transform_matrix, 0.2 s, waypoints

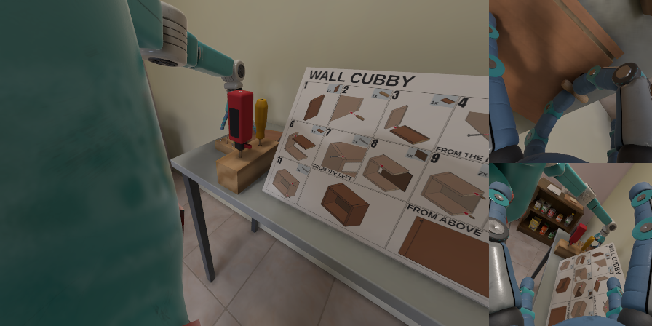R 342 -94 412, -40 91 -7, 90 37 -24, 126, tips 0 -73 123, 72 0 123, 0 72 123, -72 0 123. L 442 672 23, 5 -7 -100, -85 -52 -1, 3, tips 0 12 110, 83 0 119, 0 -4 110, -79 0 120. Base. Head 60 33. Camera 122 77 296, 43 73 -54, 86 -51 0
right matrix: 0.195 0.895 -0.400 0.342 0.159 0.374 0.914 -0.094 0.968 -0.242 -0.069 0.412; gripper: 0.126; thumb: 0.000 -0.073 0.123; index: 0.072 0.000 0.123; middle: 0.000 0.072 0.123; ring: -0.072 0.000 0.123
left matrix: 0.522 -0.852 0.047 0.442 -0.849 -0.524 -0.066 0.672 0.081 -0.005 -0.997 0.023; gripper: 0.003; thumb: 0.000 0.012 0.110; index: 0.083 0.000 0.119; middle: 0.000 -0.004 0.110; ring: -0.079 0.000 0.120
base: 0.000 0.000 0.000
head: 1.040 0.569

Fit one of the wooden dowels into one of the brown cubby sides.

right matrix: 0.194 0.896 -0.400 0.341 0.159 0.374 0.914 -0.094 0.968 -0.241 -0.070 0.413
left matrix: 0.563 -0.825 0.058 0.443 -0.822 -0.566 -0.069 0.674 0.089 -0.009 -0.996 0.023; gripper: 0.000; thumb: 0.000 0.010 0.109; middle: 0.000 0.000 0.107
head: 1.037 0.570
